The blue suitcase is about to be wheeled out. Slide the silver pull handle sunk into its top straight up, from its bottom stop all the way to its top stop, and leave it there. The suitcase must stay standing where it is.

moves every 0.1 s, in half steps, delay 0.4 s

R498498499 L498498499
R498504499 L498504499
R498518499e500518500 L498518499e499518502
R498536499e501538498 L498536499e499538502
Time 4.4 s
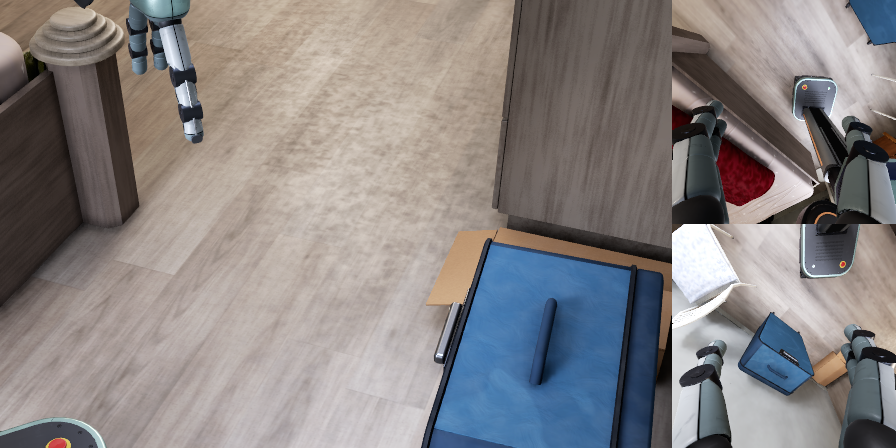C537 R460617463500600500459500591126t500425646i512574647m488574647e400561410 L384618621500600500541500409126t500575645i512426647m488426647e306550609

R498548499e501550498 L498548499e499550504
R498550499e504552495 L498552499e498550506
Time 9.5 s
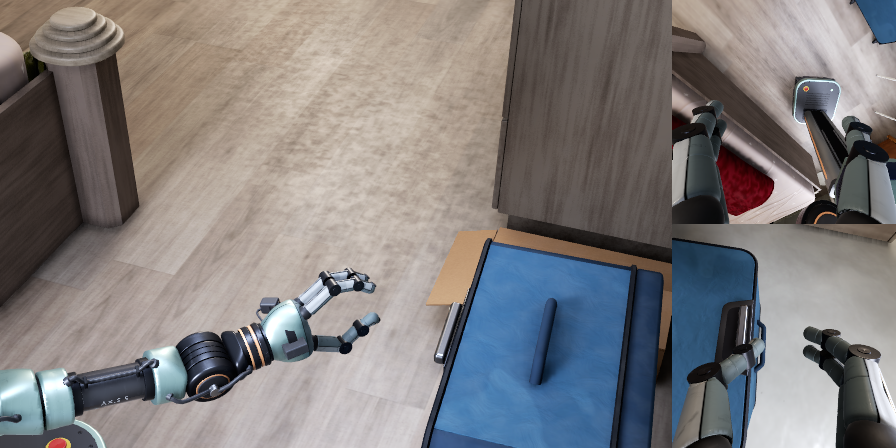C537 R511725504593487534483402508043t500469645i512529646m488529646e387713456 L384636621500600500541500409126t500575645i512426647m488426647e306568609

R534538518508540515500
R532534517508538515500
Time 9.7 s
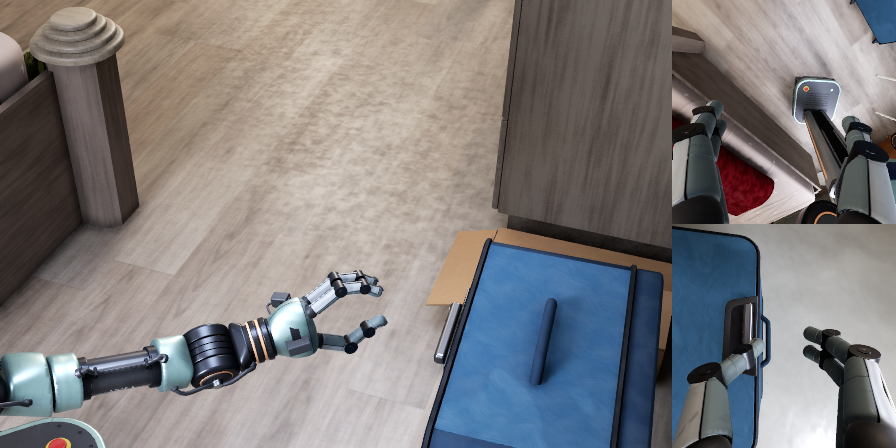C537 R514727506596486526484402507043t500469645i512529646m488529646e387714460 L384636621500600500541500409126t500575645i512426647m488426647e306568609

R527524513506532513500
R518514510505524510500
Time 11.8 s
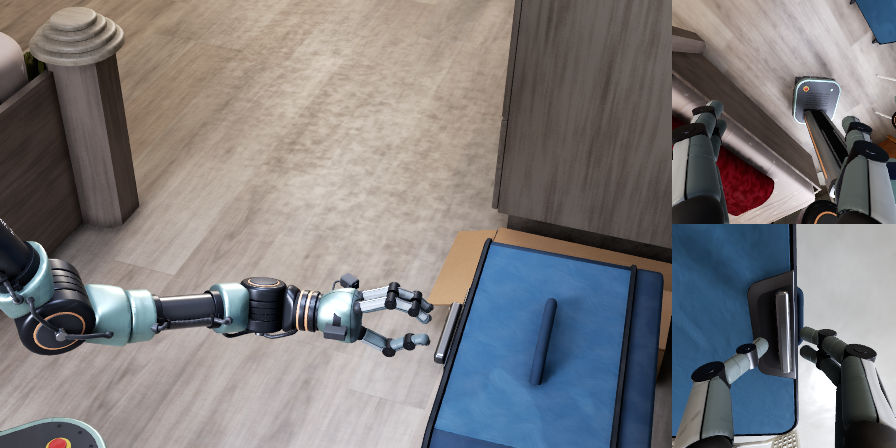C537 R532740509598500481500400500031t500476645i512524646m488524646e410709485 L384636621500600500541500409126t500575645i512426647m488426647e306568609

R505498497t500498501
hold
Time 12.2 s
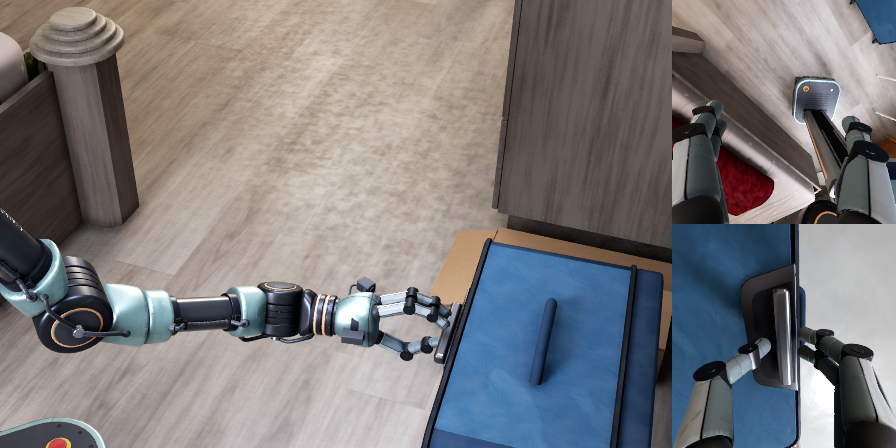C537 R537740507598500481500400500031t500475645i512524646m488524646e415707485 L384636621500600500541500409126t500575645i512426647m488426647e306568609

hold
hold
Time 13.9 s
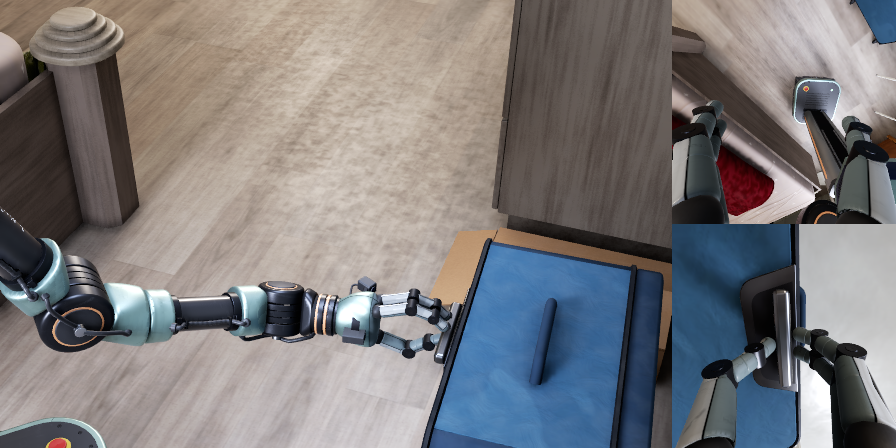C537 R537740508598500481500400500017t500483646i512517646m488517646e415707485 L384636621500600500541500409126t500575645i512426647m488426647e306568609

Rt500530484i500479490m500479490
Rt500532482i500478489m500477489
R499494497i500477489
R499486497
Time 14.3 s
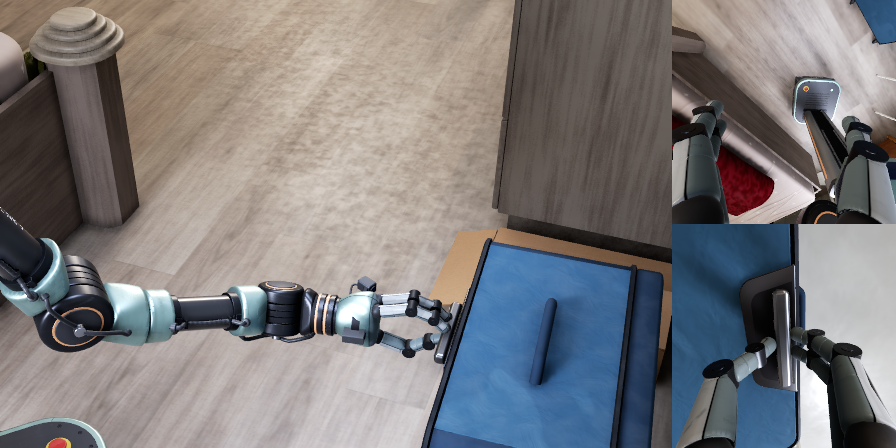C537 R537740508598500481500400500015t500483646i512514647m488515647e415707485 L384636621500600500541500409126t500575645i512426647m488426647e306568609

R498470499m500477489
R498448499
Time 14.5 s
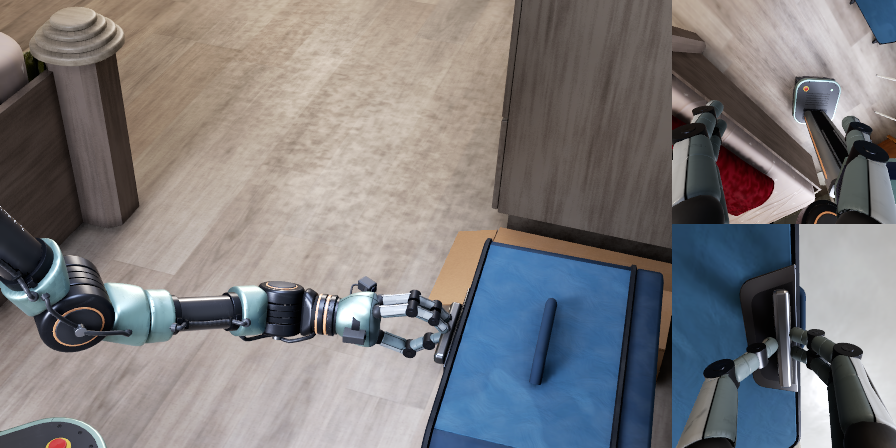C537 R537740508598500481500400500012t500485645i512514646m488514646e415707485 L384636621500600500541500409126t500575645i512426647m488426647e306568609

R498424499
R498410499
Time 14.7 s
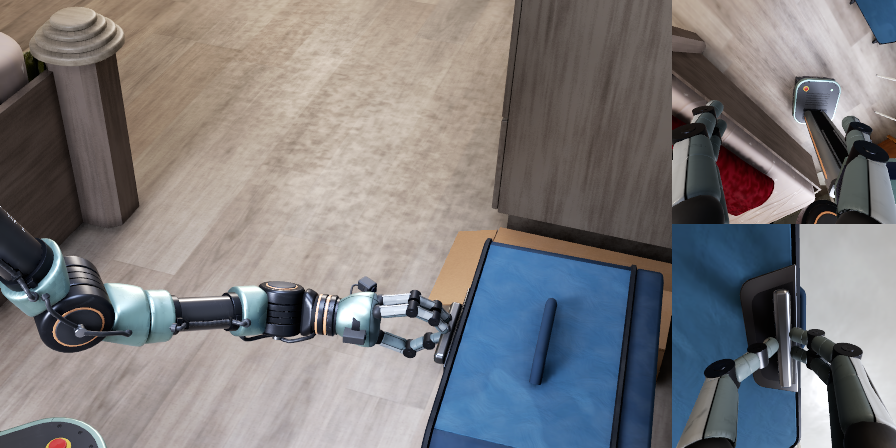C537 R537740508598501481501400500011t500485645i512514646m488514646e415707485 L385636621500600500541500409126t500575645i512426647m488426647e306568609

R501400498
R499388497
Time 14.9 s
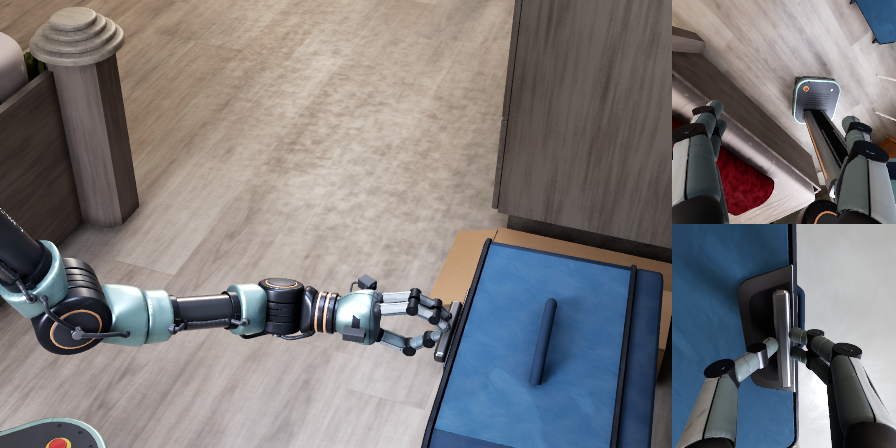C537 R537736508598501481501400500011t500485645i512513646m488514646e412708485 L385636621500600500541500409126t500575645i512426647m488426647e306568609

R498382499
R499378497
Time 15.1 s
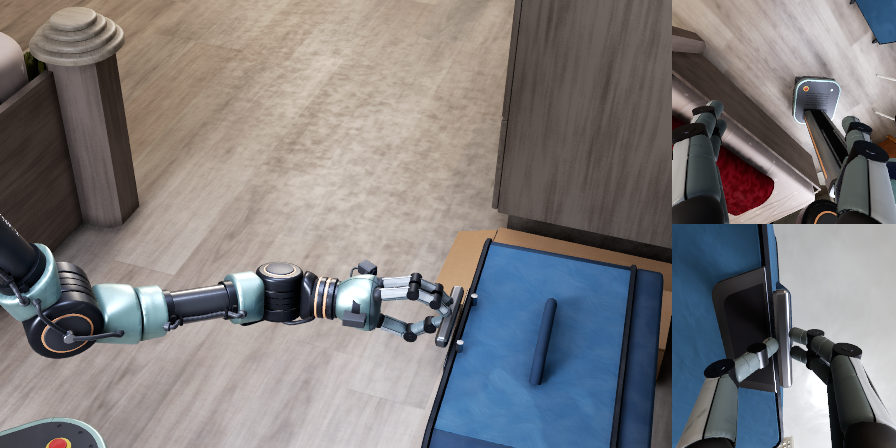C537 R537728508598501481501400500011t500485645i512513646m488514646e410709484 L384636621500600500541500409126t500575645i512426647m488426647e306568609

R499376497
R498378499
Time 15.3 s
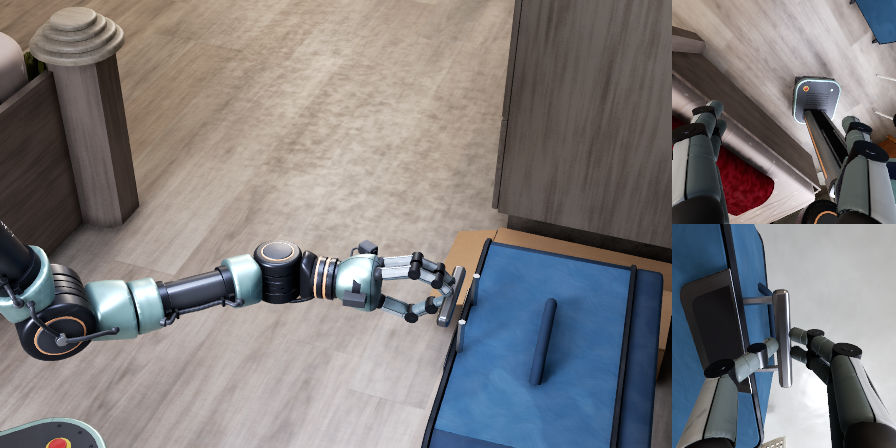C537 R537720508598501481501400499011t500485645i512513646m488514646e409709484 L384636621500600500541500409126t500575645i512426647m488426647e306568609

R498382499
R499390497
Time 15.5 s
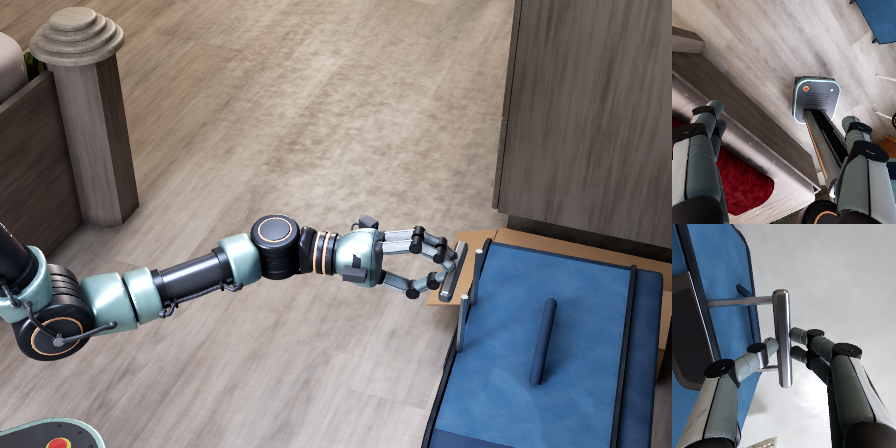C537 R537708508598501481501400499011t500485645i512513646m488514646e407710484 L385636621500600500541500409126t500575645i512426647m488426647e306568609

R499400497
R498414499
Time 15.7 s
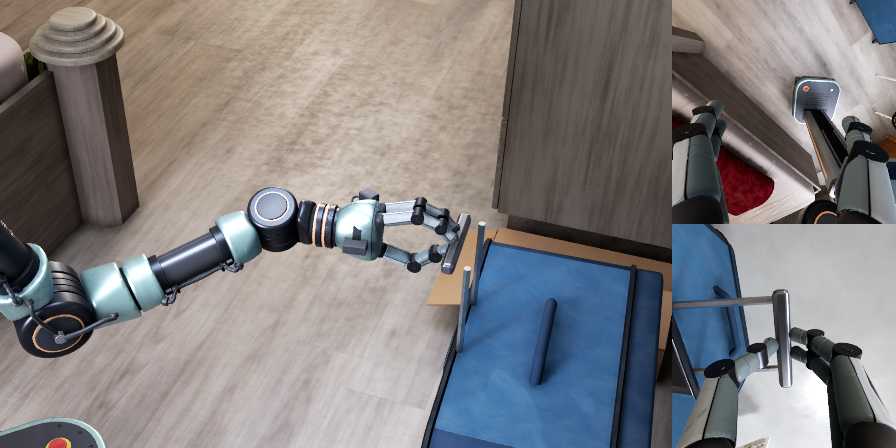C537 R537696508598501481501400499011t500485645i512513646m488514646e408709485 L384636621500600500541500409126t500575645i512426647m488426647e306568609

R499430497
R499448497
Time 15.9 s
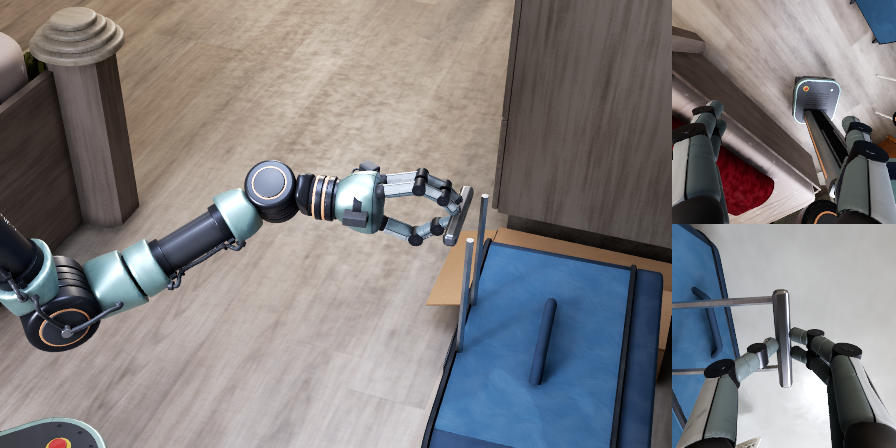C537 R537685508598501481501400499011t500485645i512513646m488514646e409708487 L385636621500600500541500409126t500575645i512426647m488426647e306568609

R498460499
R498472499
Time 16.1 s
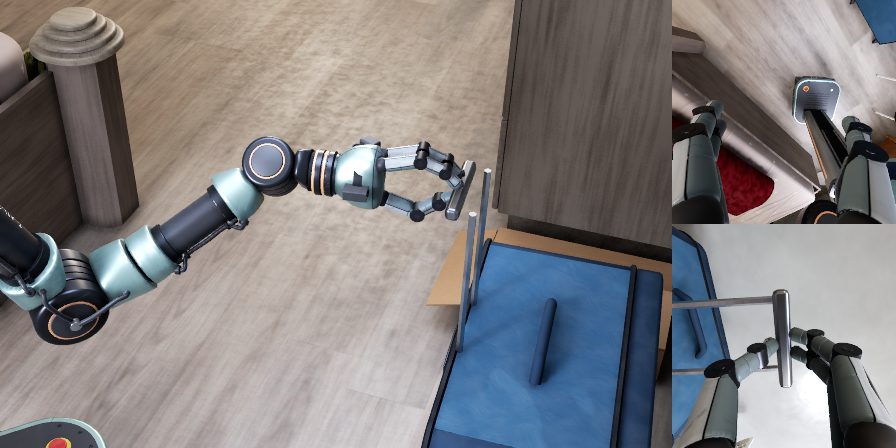C537 R537675508598501481501400500011t500485645i512513646m488514646e412707489 L384636621500600500541500409126t500575645i512426647m488426647e306568609

R499480497
R499490497
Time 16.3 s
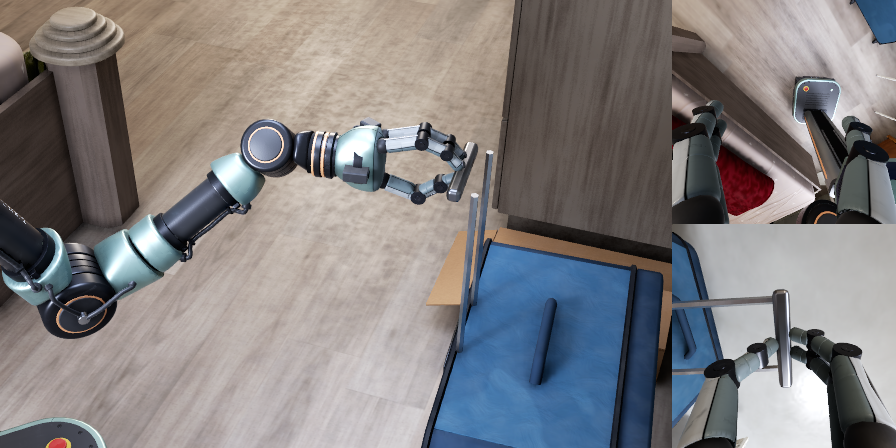C537 R537669507598501481501400500011t500485645i512513646m488514646e414706490 L384636621500600500541500409126t500575645i512426647m488426647e306568609

R499488497
hold
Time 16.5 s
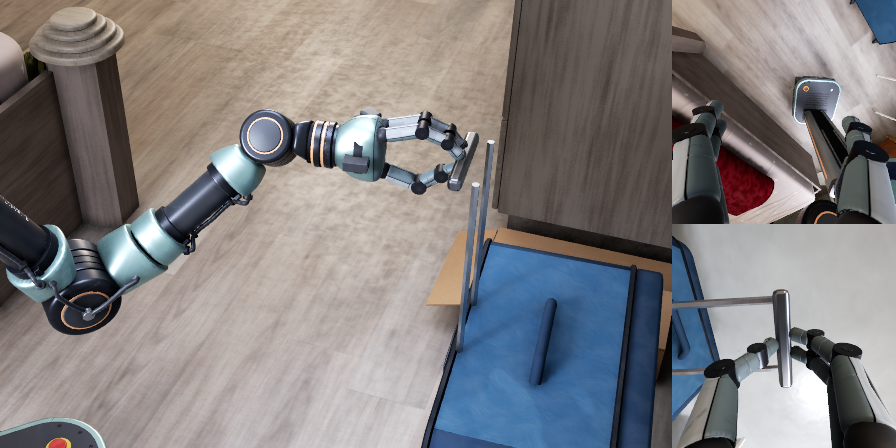C537 R537665508598500481500400500011t500485645i512514646m488514646e416705491 L384636621500600500541500409126t500575645i512426647m488426647e306568609

hold
hold
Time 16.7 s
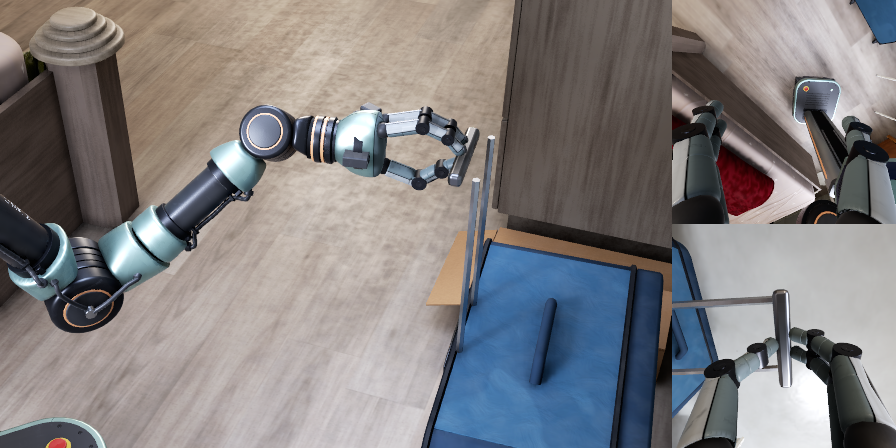C537 R537665508598501481501400500011t500485645i512513646m488513646e416705492 L384636621500600500541500409126t500575645i512426647m488426647e306568609

hold
R496492499t500524488i500484493m500483493
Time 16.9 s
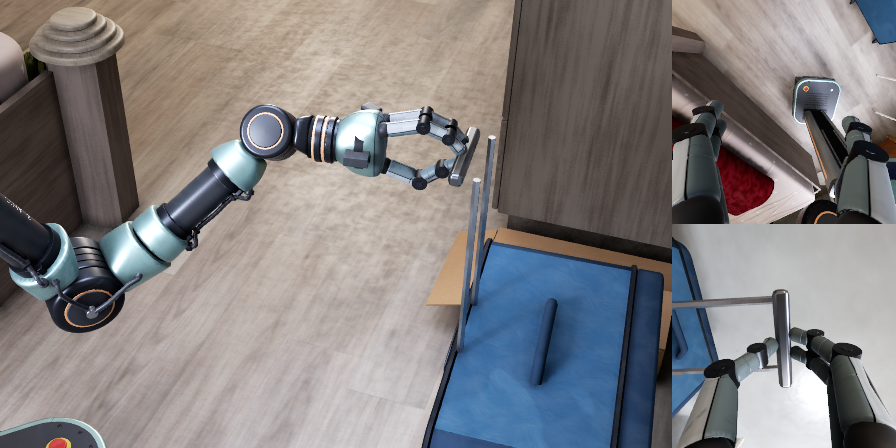C537 R537665508598501481501400500011t500485645i512513646m488513646e417705492 L385636621500600500541500409126t500575645i512426647m488426647e306568609

R494492500t500509497i500494498m500494498
Rt500499500i500501500m500501500
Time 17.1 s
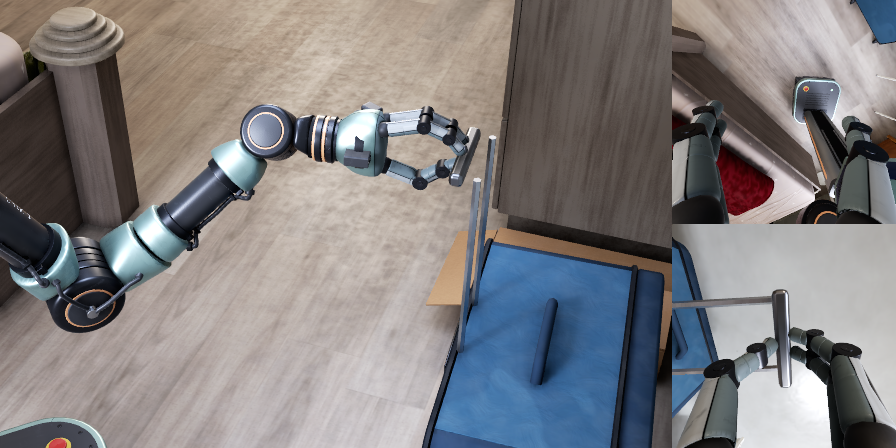C537 R537664508598501481501400500011t500484645i512513646m488513646e417704492 L385636621500600500541500409126t500575645i512426647m488426647e306568609

Rt500499500i500503500m500503500
R494496500t500499499i500505500m500505500
R491500501t500500498i500506500m500506500
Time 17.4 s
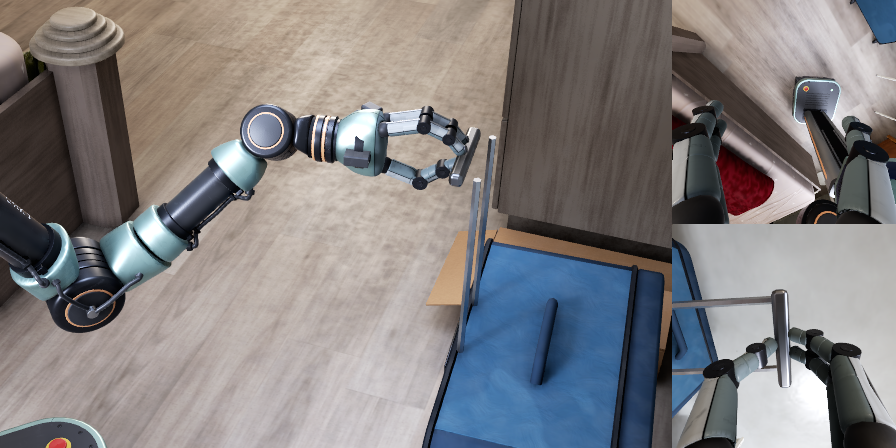C537 R537664508598501481501400500012t500483646i512512646m488512646e416704492 L385636621500600500541500409126t500575645i512426647m488426647e306568609

R487502502500498500500t500492499i500513501m500513501
R477502505500494500500t500482499i500520501m500520501
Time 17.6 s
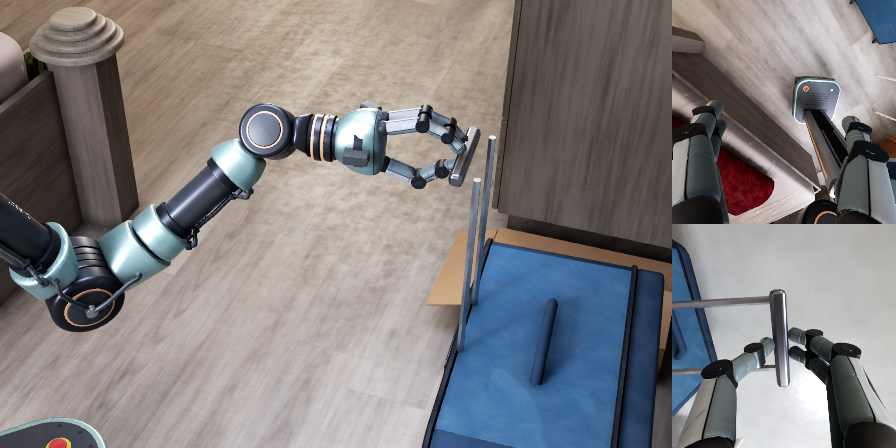C537 R537663508598500481500400500017t500479647i512513646m488513646e416704492 L384636621500600500541500409126t500575645i512426647m488426647e306568609

R463502509499484502500t500475499i500526500m500526500
R450500511499474502500t500474500i500528500m500528500
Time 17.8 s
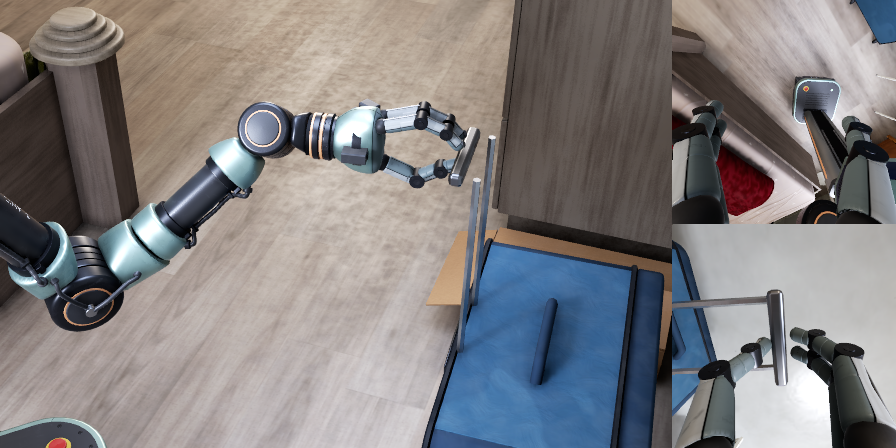C537 R536663508598500481500400500022t500477646i512516646m488516646e416704492 L384636621500600500541500409126t500575645i512426647m488426647e306568609

R441500512500466500500t500477500i500528500m500528500
R439500513501462498500t500474500i500524500m500526500
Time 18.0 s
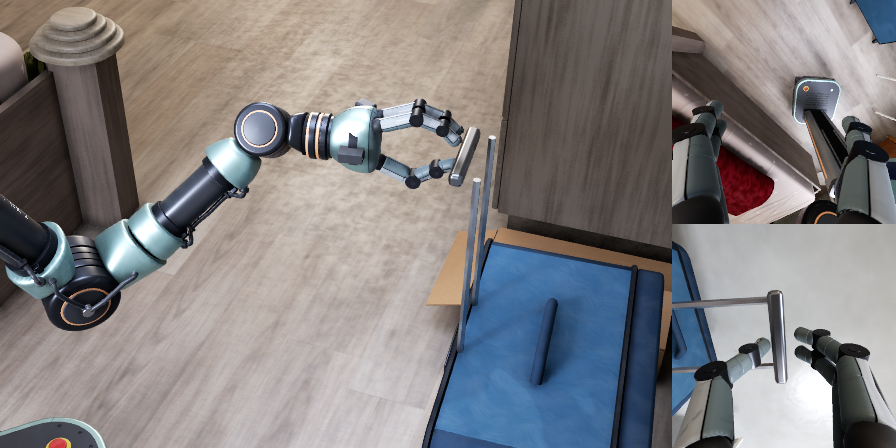C537 R534663509599500483500400500038t500470646i512526647m488526647e414705493 L384636621500600500541500409126t500575645i512426647m488426647e306568609

R443500513500466500500t500479500i500522500m500522500
R453498509500472500500t500486499i500515499m500514499
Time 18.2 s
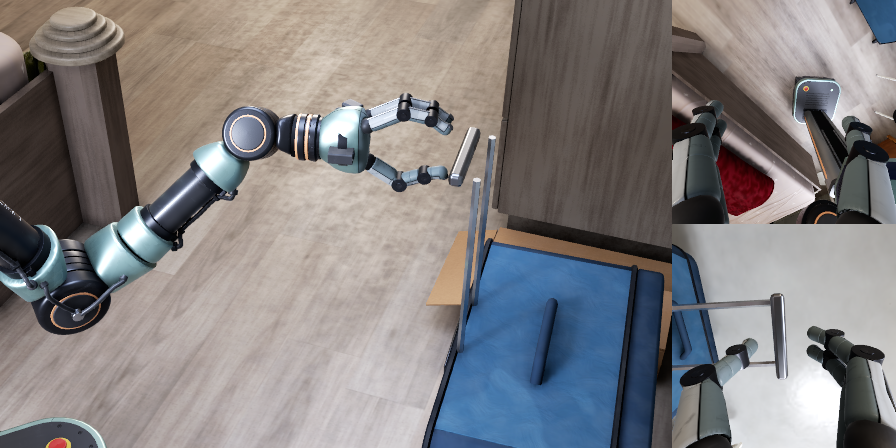C537 R531663510599500489500400500063t500458645i512538647m488538647e412706492 L384636621500600500541500409126t500575645i512426647m488426647e306568609

R471498505500484500500m500507499
hold
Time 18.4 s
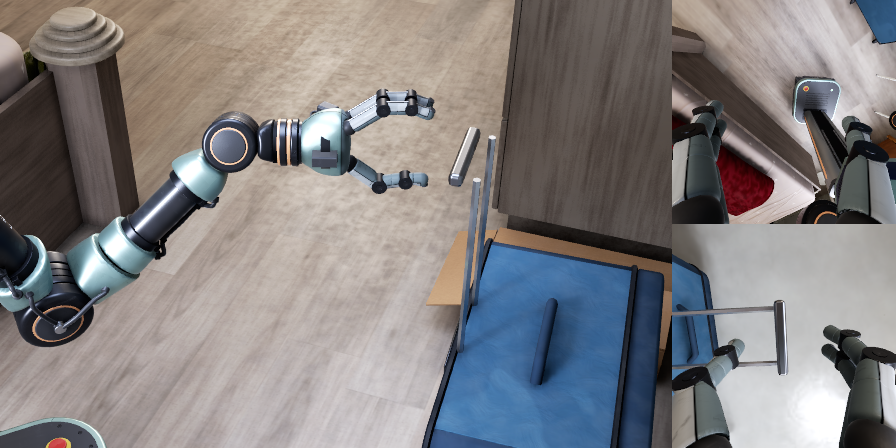C537 R523664512600500505500400500103t500439646i512559647m488560647e404710486 L384636621500600500541500409126t500575645i512426647m488426647e306568609

hold
hold
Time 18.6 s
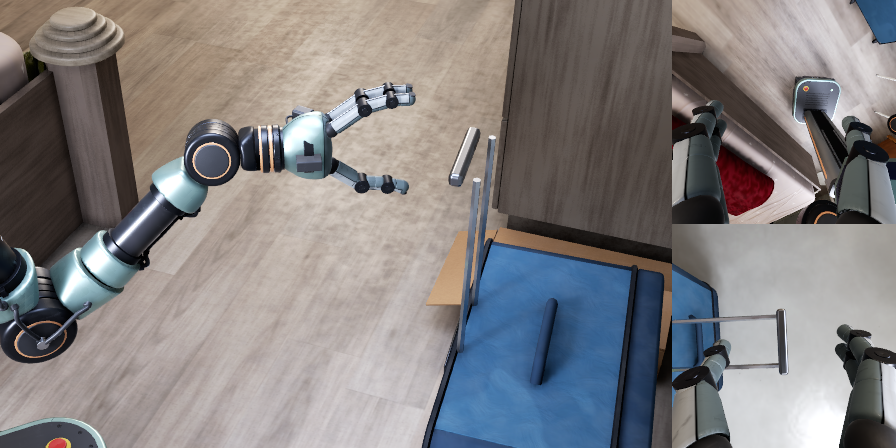C537 R518663513599500515500400500126t500426646i512572647m488572647e401711482 L384636621500600500541500409126t500575645i512426647m488426647e306568609

hold
hold
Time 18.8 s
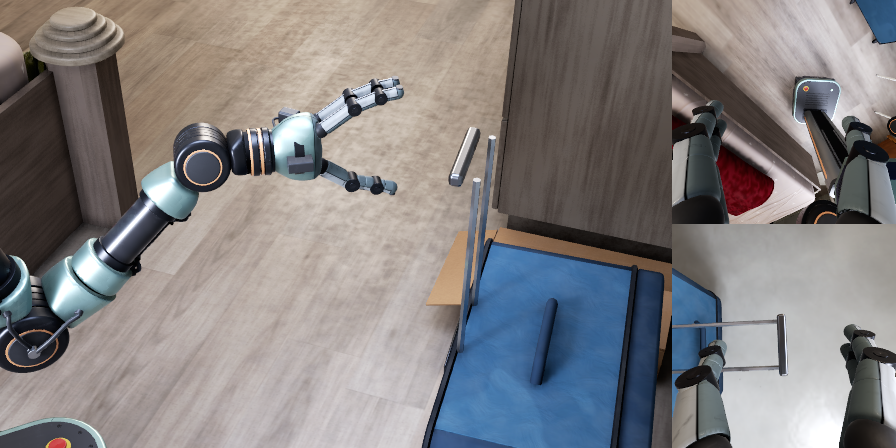C537 R516664514598500517500400500126t500425645i512573647m488574647e400712481 L384636621500600500541500409126t500575645i512426647m488426647e306568609

hold
hold
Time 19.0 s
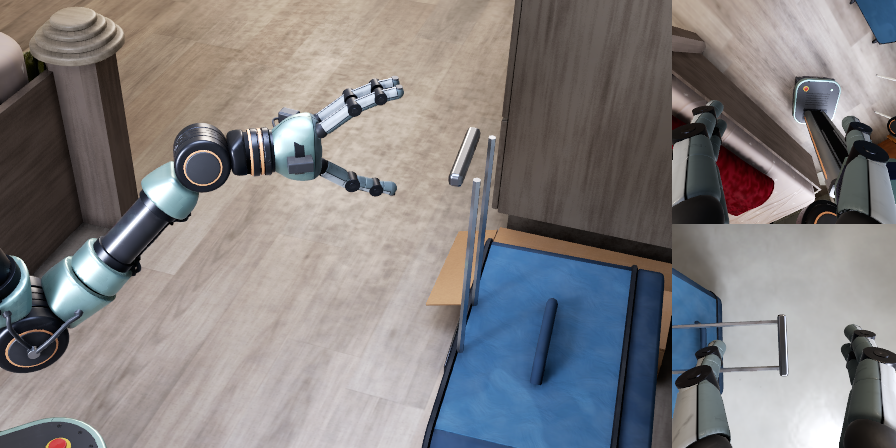C537 R517664514598500517500400500126t500425645i512574647m488574647e400712481 L384636621500600500541500409126t500575645i512426647m488426647e306568609

R499498497
hold
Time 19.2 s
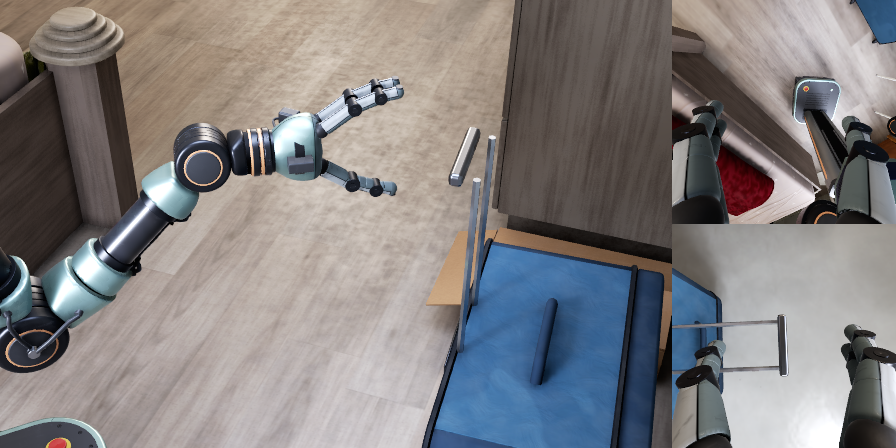C537 R517664514599500517500400500126t500425645i512574647m488574647e400712481 L384636621500600500541500409126t500575645i512426647m488426647e306568609

hold
R499498497
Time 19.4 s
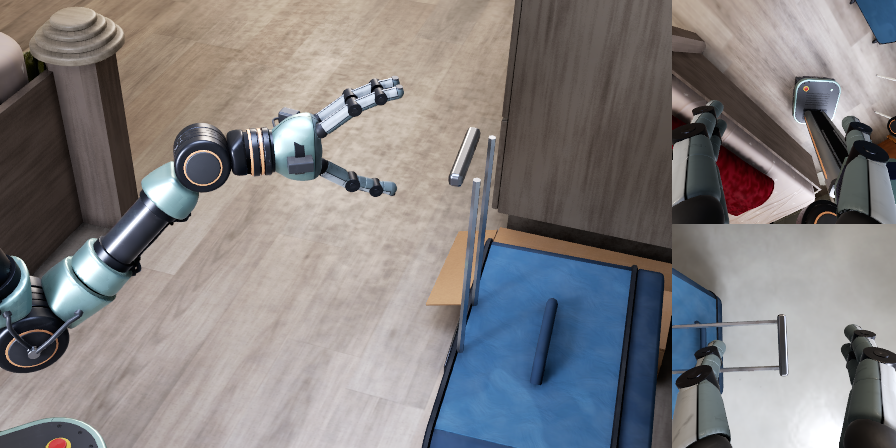C537 R517664514599500517500400500126t500425645i512574647m488574647e400712481 L384636621500600500541500409126t500575645i512426647m488426647e306568609

hold
hold
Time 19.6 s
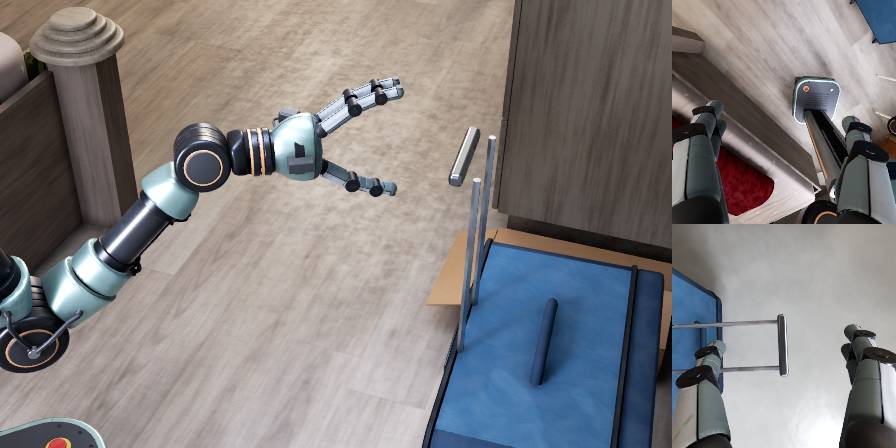C537 R517664514599500517500400500126t500425645i512574647m488574647e400712481 L384636621500600500541500409126t500575645i512426647m488426647e306568609

done
